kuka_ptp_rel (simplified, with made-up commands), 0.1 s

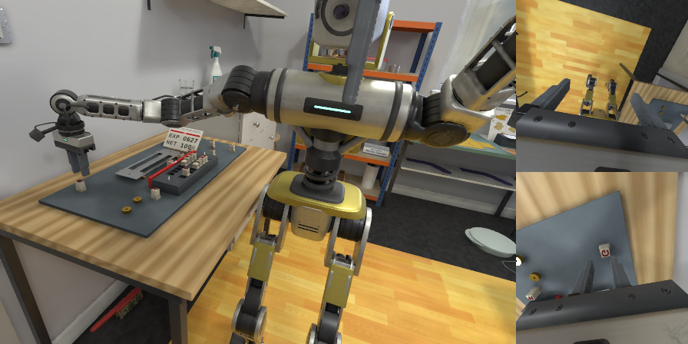R joints -40 57 64 71 -119 98 -43, 141 -705 82, -1 1 -100, -9 -100 -1, 30. L joints 141 11 -121 63 141 -101 42, 458 83 464, 0 0 -100, 0 -100 0, 110. Torso joints 406. Base. Camera 698 18 491, -87 -24 -43, -31 95 9

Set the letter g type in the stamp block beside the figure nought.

R: PTP_REL {A1 0.48, A2 0.49, A3 -0.87, A4 -1.07, A5 0.16, A6 -0.61, A7 -0.25}
L: PTP_REL {A1 -0.04, A2 -0.03, A3 -0.01, A4 -0.06, A5 -0.01, A6 -0.01, A7 -0.03}
